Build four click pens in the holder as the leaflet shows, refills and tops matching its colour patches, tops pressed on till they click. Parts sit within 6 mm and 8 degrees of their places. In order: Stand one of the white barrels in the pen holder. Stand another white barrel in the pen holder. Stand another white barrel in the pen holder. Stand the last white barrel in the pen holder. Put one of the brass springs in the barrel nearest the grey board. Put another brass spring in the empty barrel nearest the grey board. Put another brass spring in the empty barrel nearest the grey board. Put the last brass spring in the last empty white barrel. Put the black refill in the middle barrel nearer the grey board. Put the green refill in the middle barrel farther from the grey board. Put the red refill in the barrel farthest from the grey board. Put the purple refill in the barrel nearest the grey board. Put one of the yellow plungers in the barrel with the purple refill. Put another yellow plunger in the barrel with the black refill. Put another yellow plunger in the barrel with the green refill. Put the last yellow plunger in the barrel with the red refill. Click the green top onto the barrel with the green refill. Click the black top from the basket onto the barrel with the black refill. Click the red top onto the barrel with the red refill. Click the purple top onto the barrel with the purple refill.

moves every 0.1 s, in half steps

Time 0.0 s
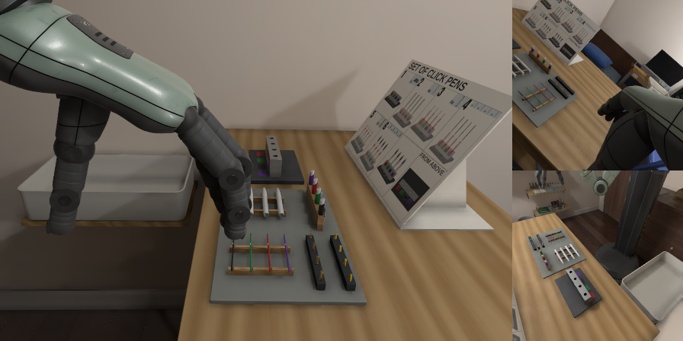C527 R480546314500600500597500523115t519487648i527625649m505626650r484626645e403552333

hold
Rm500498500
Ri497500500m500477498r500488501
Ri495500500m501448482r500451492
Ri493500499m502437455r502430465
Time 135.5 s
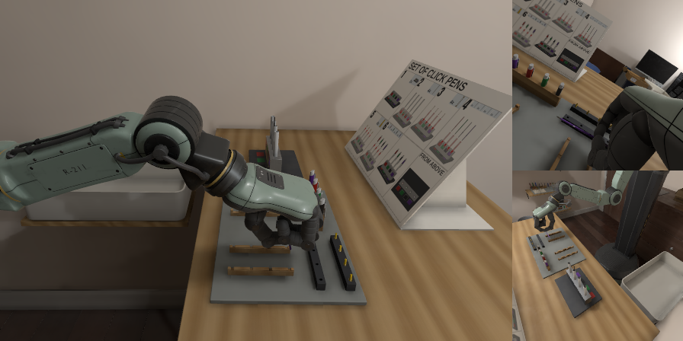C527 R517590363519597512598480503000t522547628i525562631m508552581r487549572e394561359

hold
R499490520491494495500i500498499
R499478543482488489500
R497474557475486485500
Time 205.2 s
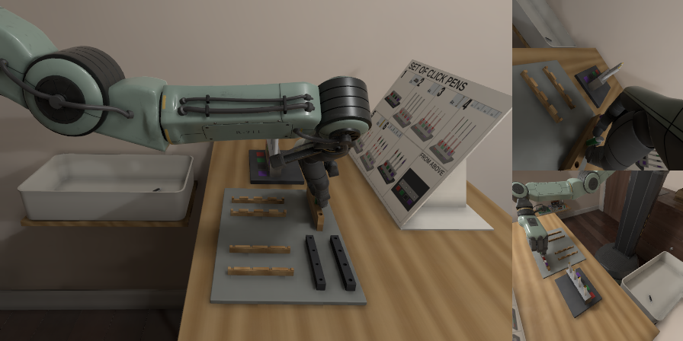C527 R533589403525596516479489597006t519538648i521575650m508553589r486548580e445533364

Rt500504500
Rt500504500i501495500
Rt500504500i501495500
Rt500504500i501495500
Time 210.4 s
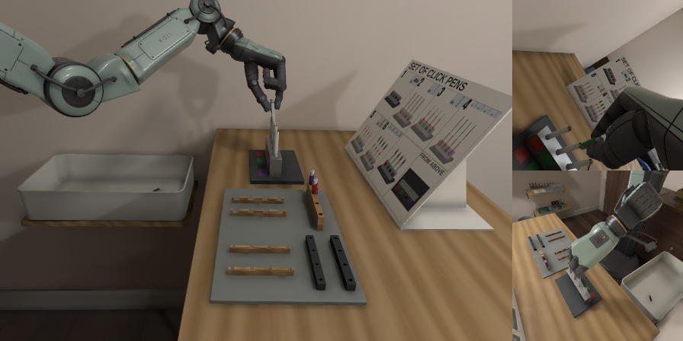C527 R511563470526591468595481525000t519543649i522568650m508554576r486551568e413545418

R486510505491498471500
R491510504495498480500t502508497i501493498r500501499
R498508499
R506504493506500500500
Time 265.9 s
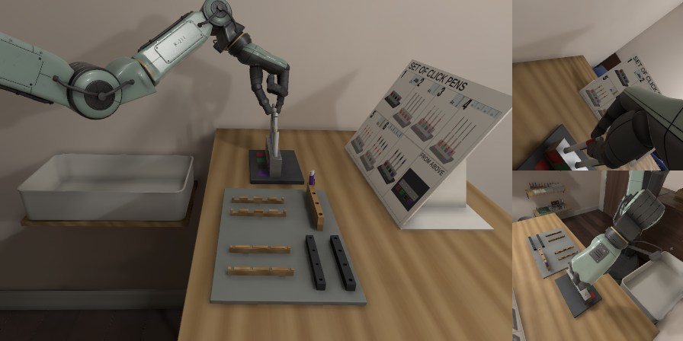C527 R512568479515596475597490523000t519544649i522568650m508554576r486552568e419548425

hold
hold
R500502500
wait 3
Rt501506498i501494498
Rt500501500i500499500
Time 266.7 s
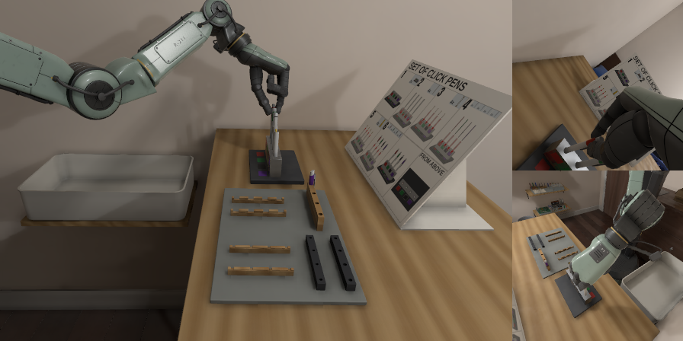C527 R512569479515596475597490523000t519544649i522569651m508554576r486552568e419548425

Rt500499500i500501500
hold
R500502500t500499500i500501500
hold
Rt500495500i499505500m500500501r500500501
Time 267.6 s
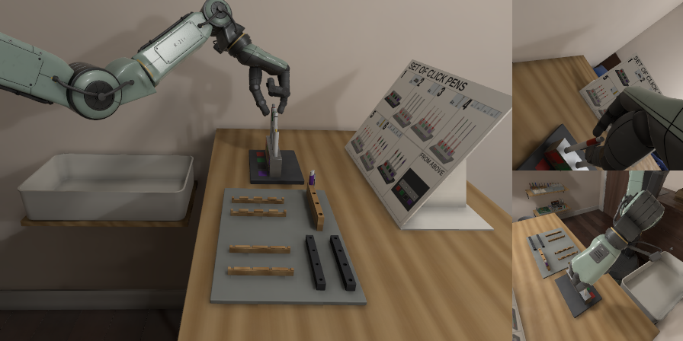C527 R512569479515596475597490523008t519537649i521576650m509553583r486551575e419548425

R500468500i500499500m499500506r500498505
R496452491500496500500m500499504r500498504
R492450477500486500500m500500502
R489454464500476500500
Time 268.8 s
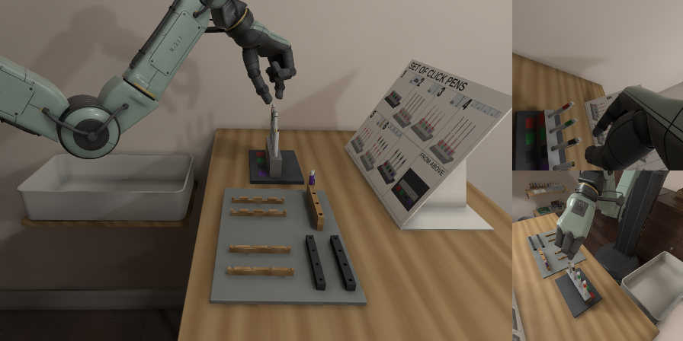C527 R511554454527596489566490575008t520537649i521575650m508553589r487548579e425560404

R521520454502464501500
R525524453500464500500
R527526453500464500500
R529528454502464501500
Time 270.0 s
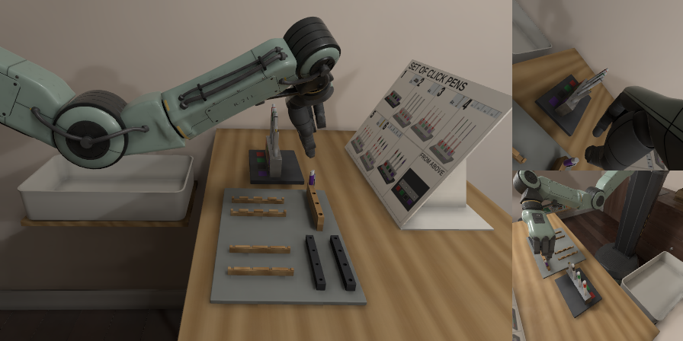C527 R531574426526596513489489599008t519537649i521575650m508553589r487548579e442550377

R520536472501476498500
R511528482500486500500
R504512493
hold
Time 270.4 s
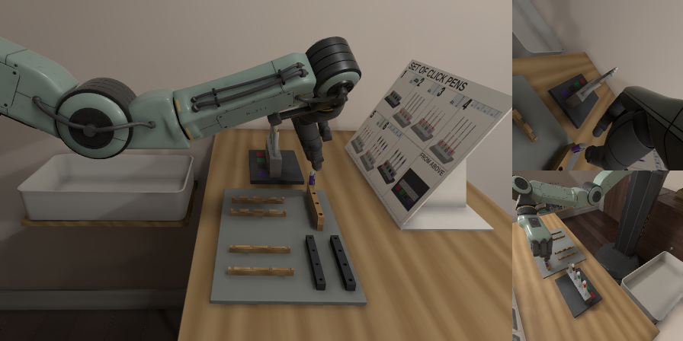C527 R533579423525595516480489597008t520537649i521575650m508553589r487548579e446545374

hold
hold
R502518501
R502534501498498499500
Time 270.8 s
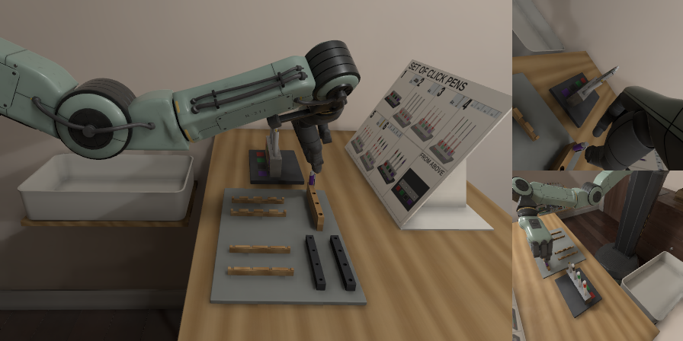C527 R533582423525595516480489597008t520537649i521575650m508553589r487548579e446545374

R502536501
R502528501
R500524500
R498522499
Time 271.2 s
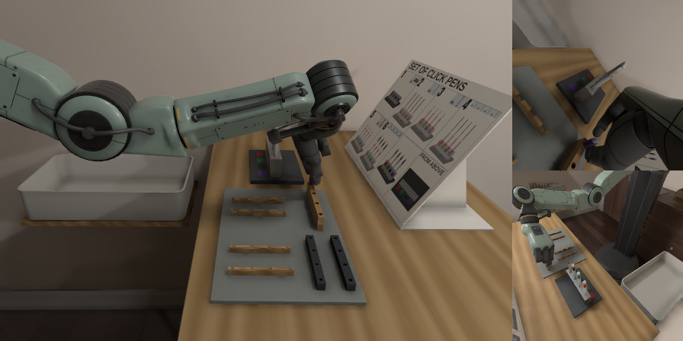C527 R533588423525596515479490597008t520537649i521575650m508553589r487548579e445546374

hold
R500502500
hold
R500500500
Rt500502500i500498500
Rt500505500i501495500
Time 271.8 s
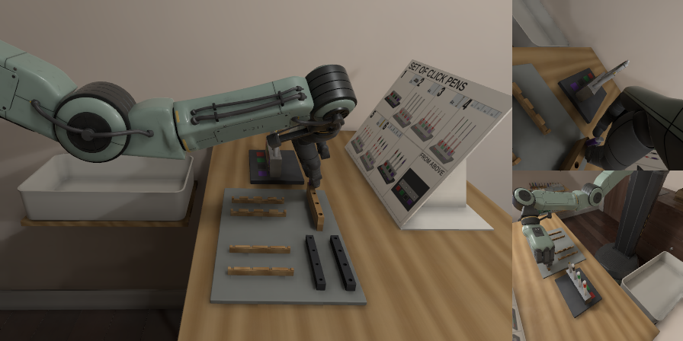C527 R533589423525596515479490597007t520538649i521575650m508553589r487548579e445547374

Rt500505500
Rt500505500i501495500
Rt500505500i500495500
Rt500505500i500495500
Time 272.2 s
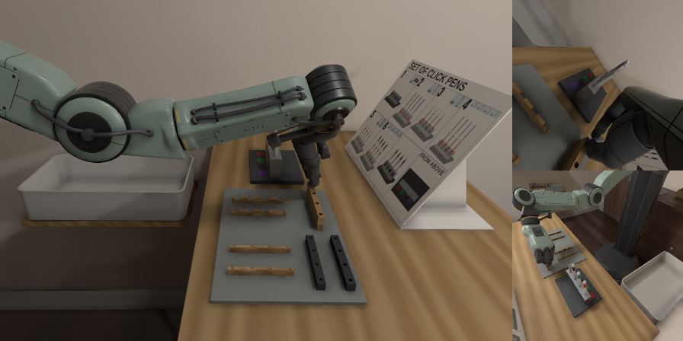C527 R533589423525596515479490597000t520543649i522570651m508553589r487548579e445547374

Rt500503499i500497499
Rt501506497i501494497m500500497r500501497
R500500500t501507497i502493497m500500496r500500496
R500490500t501509498i502492498m500500496
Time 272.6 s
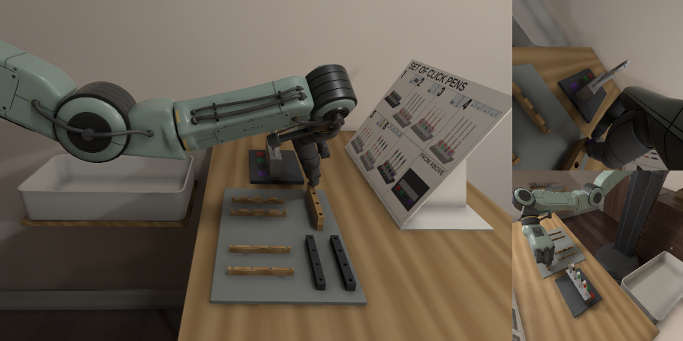C527 R533589423525596515479490597000t520544648i522569650m508553587r486549577e445547374

R500480500i501492498m500500496r500500497
R500470500m500500496r500500497
R500464500m500500496r500500497
R500460500m500500496r500501497
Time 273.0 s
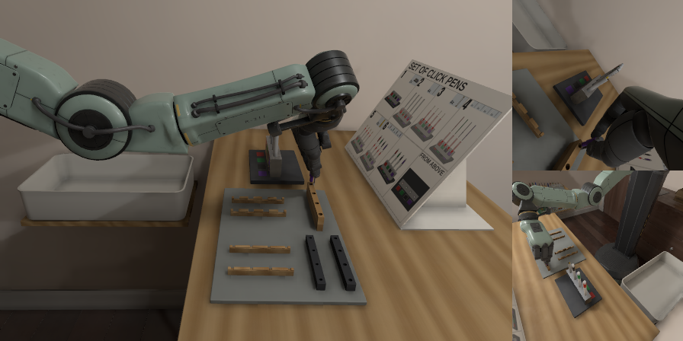C527 R533583423525595515479490597000t520544649i522569650m508553582r487548573e446545374

R500462500m500500496r500501497
R498478499
Rm500501497r500501497
hold
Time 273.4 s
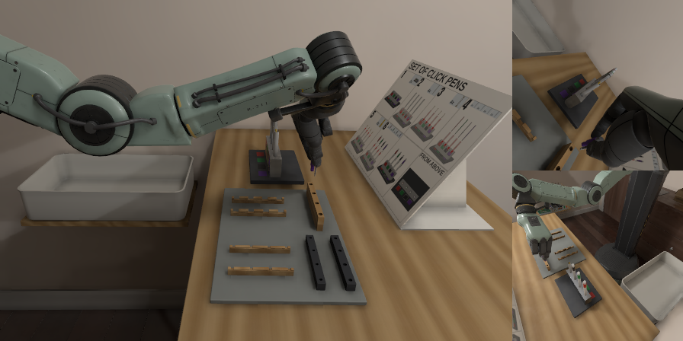C527 R533578423525595515479490597000t520544649i522569650m508553577r486550570e447544374

hold
R496494507500512500500m500500499r500502499
R490488516500524500500
R484486521500530500500
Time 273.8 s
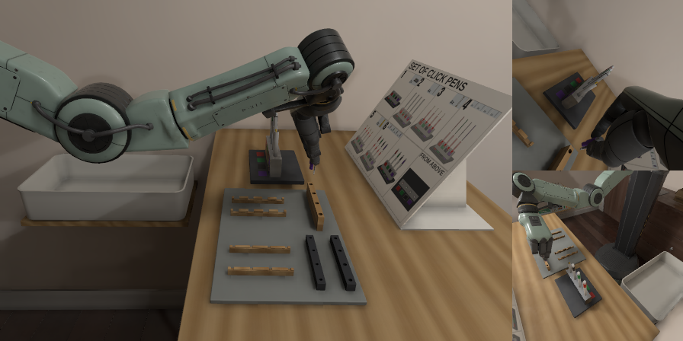C527 R532577424526596513488490599000t520544649i522569650m508554576r486552568e444548375

R484484523500534500500
R484484523500536500500
R484482523500536500500
R484482523500536500500
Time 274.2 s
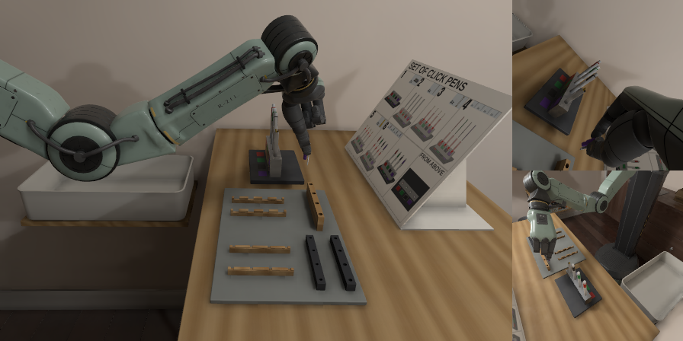C527 R528573429529596505515490598000t520544649i522569650m508554576r486552568e437558379

R484482523500536500500
R484484523498534499500
R486484523498534499500
R486484523500536500500
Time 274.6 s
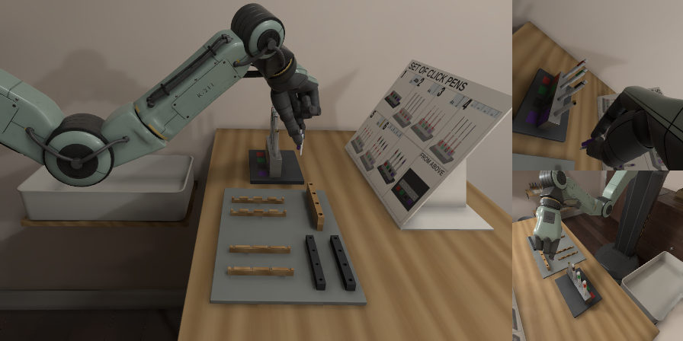C527 R525569433529596497541490591000t520544649i522569650m508554576r486552568e431563385

R486482523500536500500
R484482523498536499500
R484482523498536499500
R486484523498534499500
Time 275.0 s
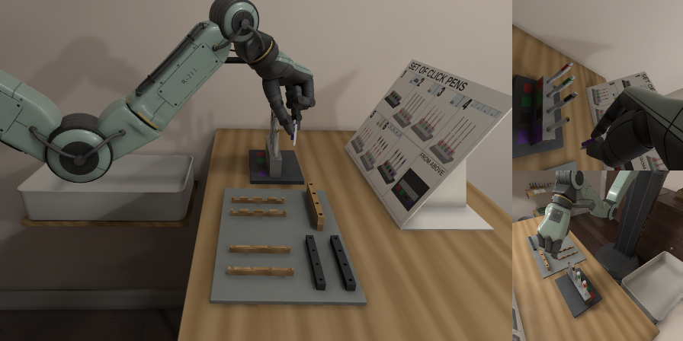C527 R522565438527596489564490576000t520544649i522569650m508554576r486552568e427564392

R486484523498534501500
R486482523498536499500
R486484523498536499500
R486486523498536499500
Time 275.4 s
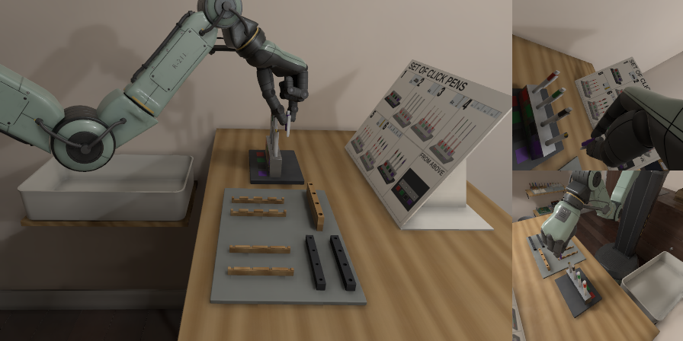C527 R518562442523596482582491556000t520544649i522569650m508554576r486552568e425563400

R486488523498536499500
R486490523499534502500
R486494521499532502500
R490506516498528499500
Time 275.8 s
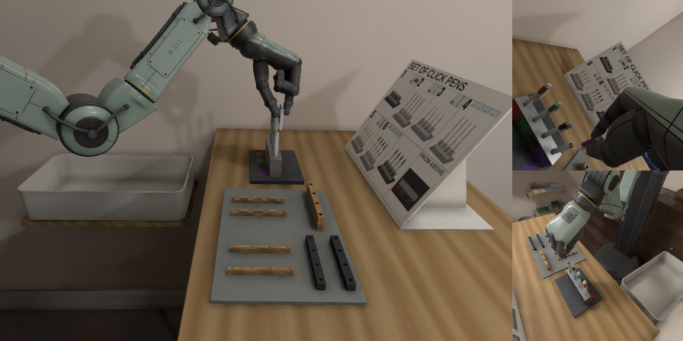C527 R515560447516596477594492532000t520544649i522569650m508554576r486552568e423559408

R493514512498520499500
R497510505498510499500
hold
R500500500
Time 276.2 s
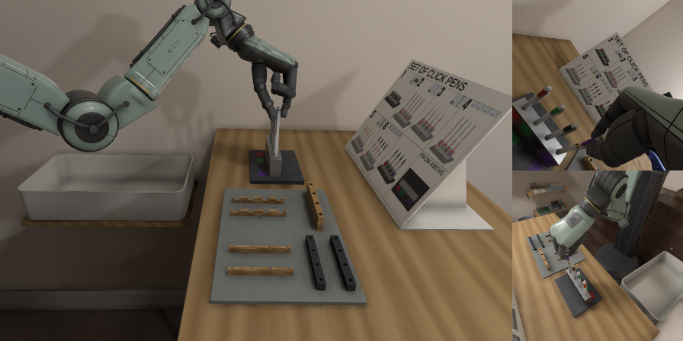C527 R514562449514596474597492523000t520544649i522569650m508554576r486552568e422559411

hold
R498502501499500498500
R491506502498500485500
R482512504495498472500
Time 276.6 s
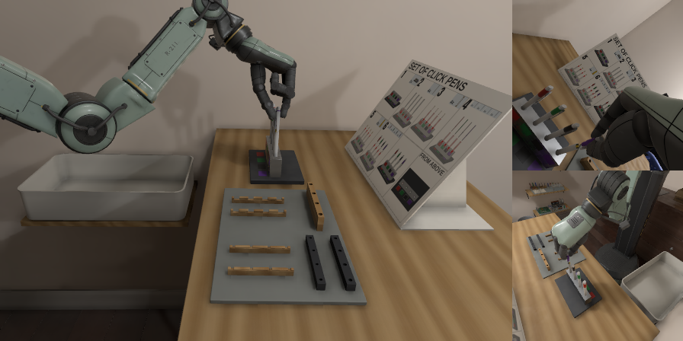C527 R513562449519595473596487523000t520544649i522569650m508554576r486552568e419561410

R481514503494498467500
R482510504496498470500
R491508502497500481500
R498508499
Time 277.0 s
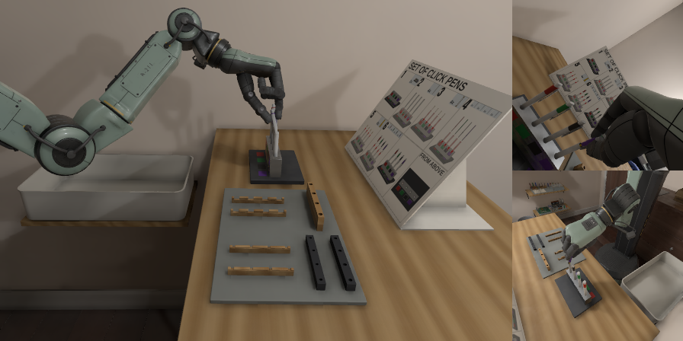C527 R511564449538588471592469525000t520544649i522569650m508554576r486552568e409571408

R505508497502500499500
R505506495506500500500
R503502495508500500500
R501502496506500502500
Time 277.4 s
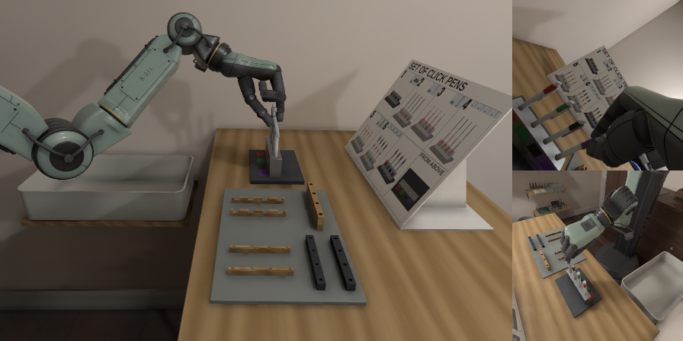C527 R512565449538589474592467524000t520544649i522569650m508554576r486552568e409572407

R501502498504500501500
R498502499
R496502501
R498502501499500502500
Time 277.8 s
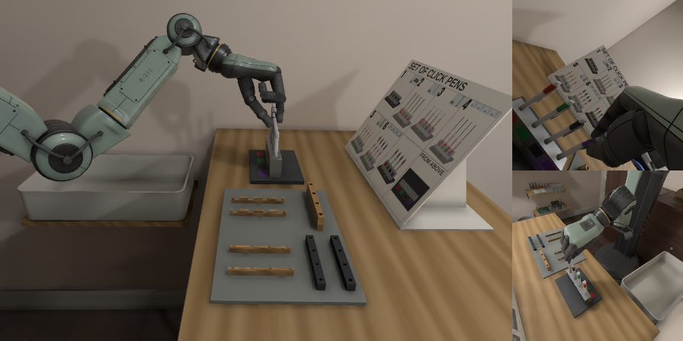C527 R511566449538589475592467523000t520544649i522569650m508554576r486552568e409573406

R504500501499500510500
R511500499499500520500
R513500499499500527500
R513498499499500527500
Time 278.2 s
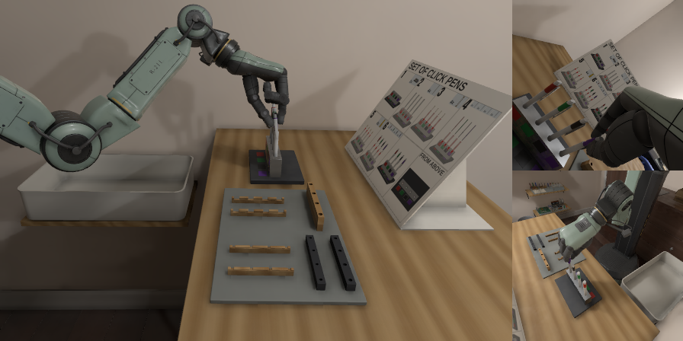C527 R512567449526593475595480523000t520544649i522569650m508554576r486552568e414567408

R510500501499500520500
R508502502500500515500
R504502501500500508500
hold
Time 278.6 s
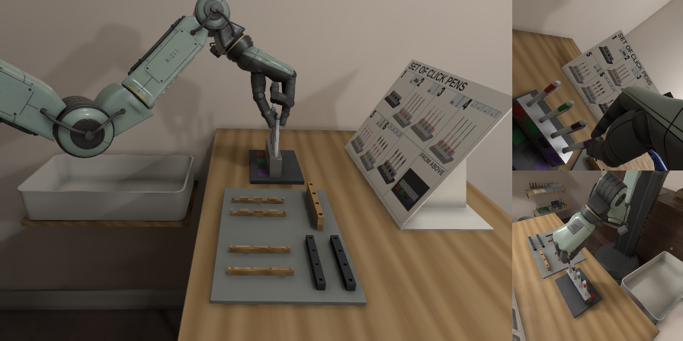C527 R514567449515595474597491523000t520544649i522569650m508554576r486552568e420561410

hold
R501504498t500509497i501490497
R501508498t501511496i502489496
R500510500t501512496i502488496
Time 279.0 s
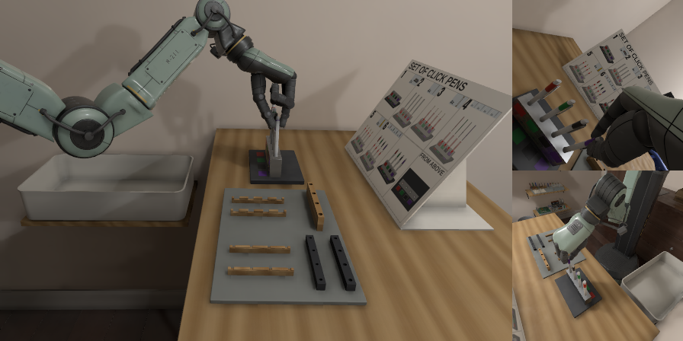C527 R514568449515595474597492523000t519544649i522568650m508554576r486552568e420562409

R500510500
R498510499
R499512498
R501512498
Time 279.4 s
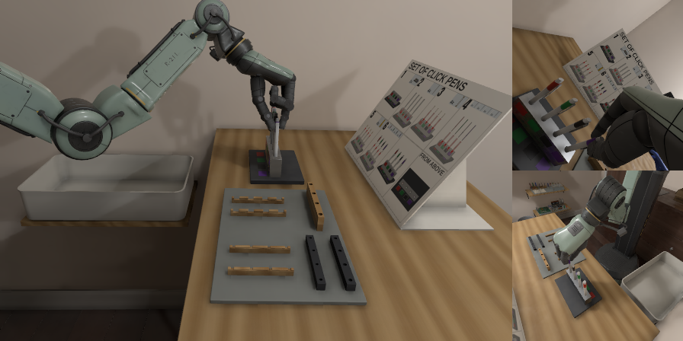C527 R514569449515595474597491523000t519545649i522568650m508554576r486552568e419563409

R500510500499498502500
R500504500
R501500498
R501496498
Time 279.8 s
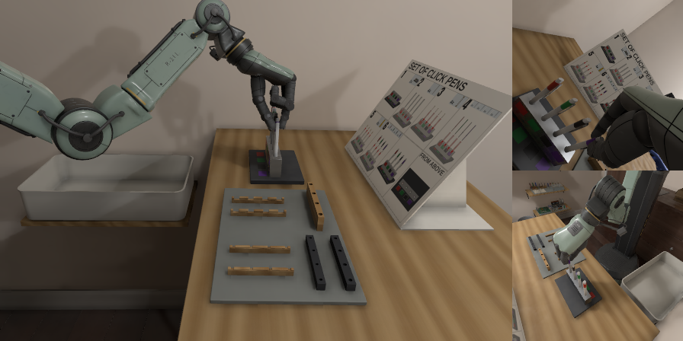C527 R514569449515596474597491524000t519545649i522568650m508554576r486552568e419562409

R500494500
hold
hold
hold
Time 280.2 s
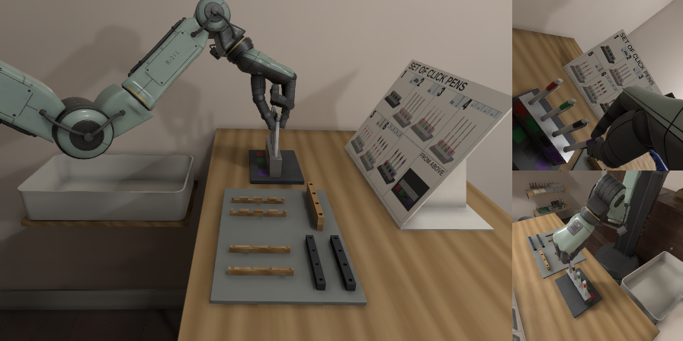C527 R514568449515596474597492524000t519544649i522568650m508554576r486552568e420562409

R500502500
hold
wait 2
Rt501506498i501494498
Rt500501500i500499500
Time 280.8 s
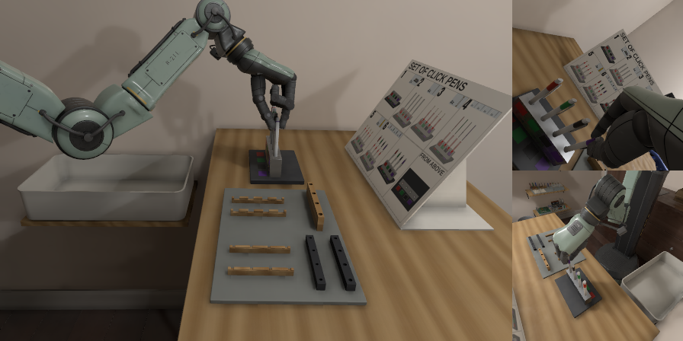C527 R514568449515596474597492524000t519544649i522568650m508554576r486552568e420562409

Rt500499500i500501500
hold
Rt500499500i500501500
Ri500501500
Rt500495500i499505500m500500501r500500501
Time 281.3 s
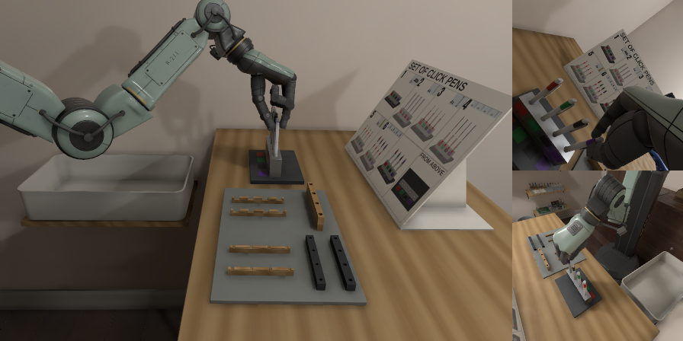C527 R514568449515596474597492524001t519542649i522571650m508554576r486552568e420562409

Rt501492500i499508500m500500502r500498505
Rt501490500i499510500m500499508r500499506
Ri499506500m500499505r500499506
Rm500499508r500499506
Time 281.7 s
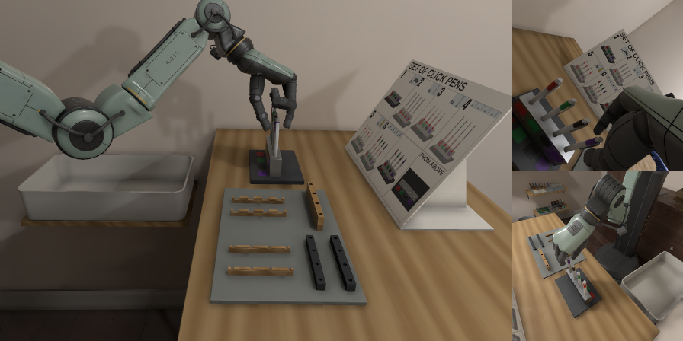C527 R514568449515596474597492524016t520532649i520580650m508553582r486551574e420562409

Rm500500506r500498505
Rm499500506r500498504
hold
R500490500m500500502
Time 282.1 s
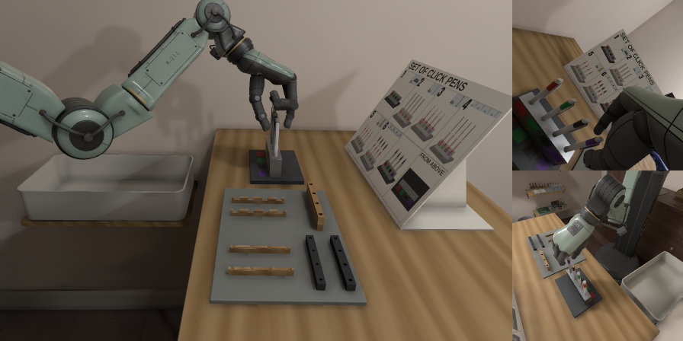C527 R514568449514596474597492524016t520531649i520581650m508552589r487548579e420562409

R500470500
R490450506
R474438518
R456434532
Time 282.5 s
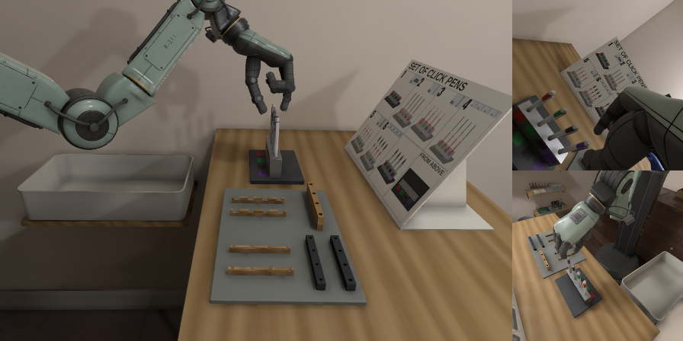C527 R510557451515596474597491524016t520531649i520581650m508552589r487548579e421558412

R443434543
R441444542
R451456535
R469472523
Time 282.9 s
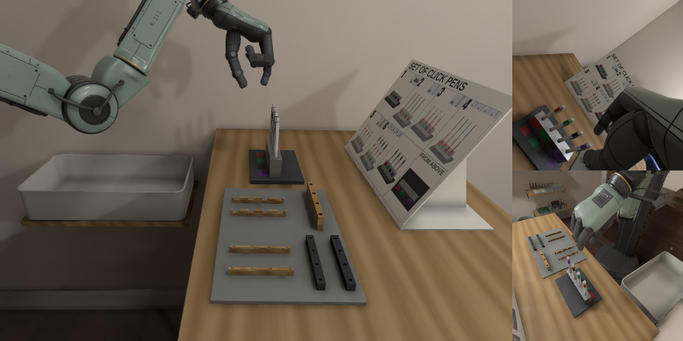C527 R499546460515595474597491524016t520531649i520581650m508552589r487548579e418554420

R487486509
R498498501
hold
hold
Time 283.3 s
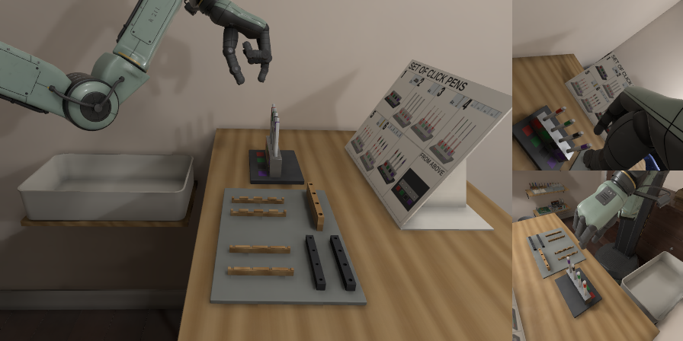C527 R498545460515596474597492524016t520531649i520581650m508552589r487548579e418553422

hold
hold
hold
hold
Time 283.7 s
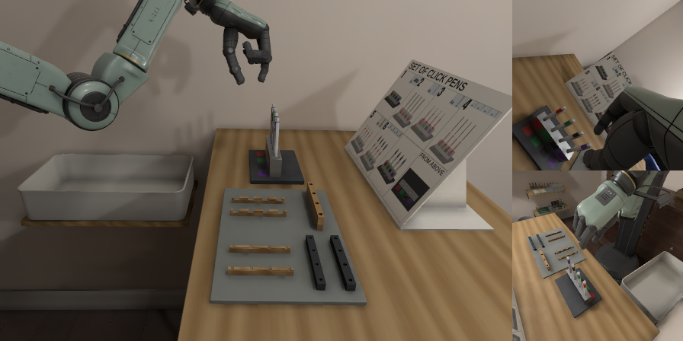C527 R498545460515596474597492524016t520531649i520581650m508552589r487548579e418553422

hold
hold
hold
hold
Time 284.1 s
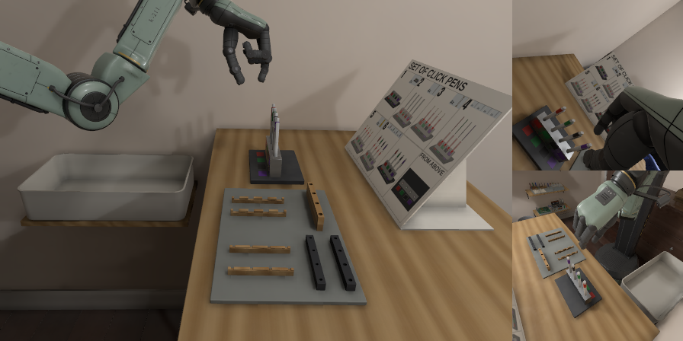C527 R498545460515596474597492524016t520531649i520581650m508552589r487548579e418553422

done
